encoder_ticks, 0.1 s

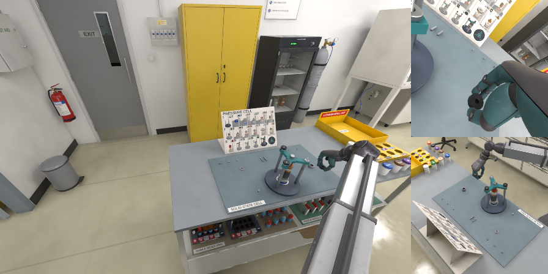R joints 40 96 239 29 -73 -55, 701 -429 131, 0 -1 -100, 98 19 0, 22, tips 15 26 122, 24 63 123, 6 63 123, -8 28 66, -17 31 57. Torso joints 609. Base. Camera 42 174 757, 82 5 -57, 5 -100 0
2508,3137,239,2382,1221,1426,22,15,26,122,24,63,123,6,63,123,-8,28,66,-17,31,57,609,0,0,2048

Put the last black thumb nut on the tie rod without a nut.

2492,3179,220,2377,1184,1445,7,17,44,117,22,54,121,5,54,119,-8,28,64,-17,31,58,609,0,0,2048
